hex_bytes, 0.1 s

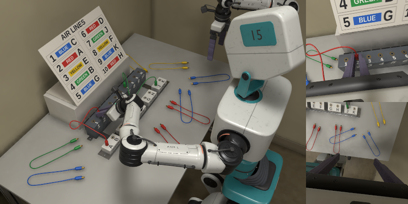R 304 869 1179, 0 100 0, 50 0 87, 128. L -240 1067 951, -66 65 37, 49 0 87, 13. Base. Camera 1173, 1 72 69, 100 -1 0

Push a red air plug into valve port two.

80080080080080080000082F8017DD800800800FFF800800800
